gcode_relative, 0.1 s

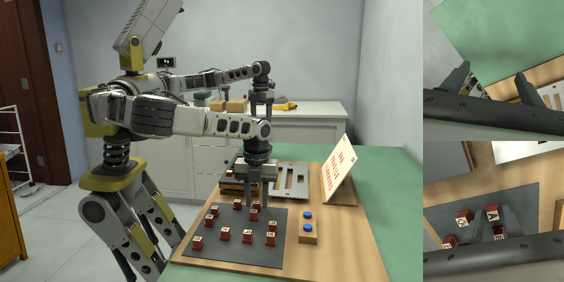R 463 -223 38, 0 0 -100, 100 -8 0, 33. L 455 323 153, 0 0 -100, 70 -71 0, 80. Base. Camera 505 -1027 448, -19 94 -28, 98 18 -5

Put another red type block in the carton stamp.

T1 G91 G1 X0.0 Y0.0 Z0.0 A0.0 B0.0 C0.0 S10.2
